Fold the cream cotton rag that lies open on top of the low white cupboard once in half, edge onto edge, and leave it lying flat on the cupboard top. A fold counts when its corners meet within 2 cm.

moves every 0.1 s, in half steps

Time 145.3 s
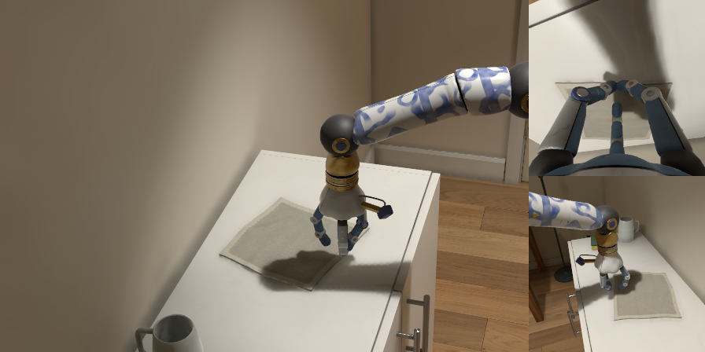C535 R512769576499600501410499457021t500492647i508504647m467519647e591685570

R506554502
R504534502
R502518502
R502514500t500500499
Ri499499499
Ri499498499
R502512500t500502500i498499500m501499501
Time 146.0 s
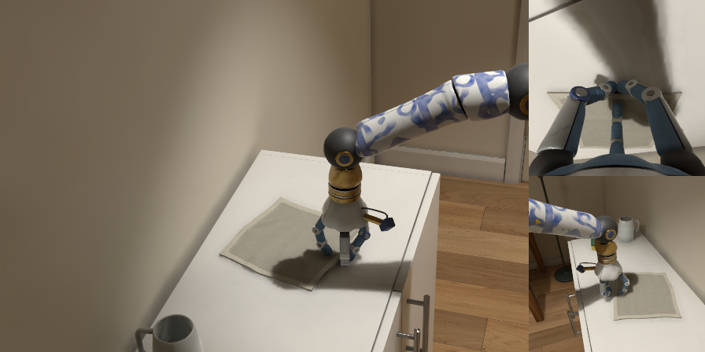C535 R512774577497600501410498457020t500492646i507504646m468519646e591686570

R502506500t500504500i496498500m503498501
R502502500
R500502500500500498500t500505500i495497500
Rt500506499i494496499m504498500
Rt500507499m504497500
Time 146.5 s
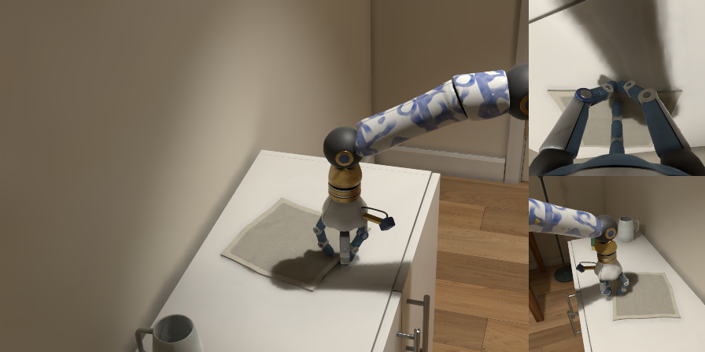C535 R513773576498600501410499457015t500494648i505504648m471517646e591686570

R500504502m504498500
Rm504498500
Rm504498500
Rm504497500
Rm504497500
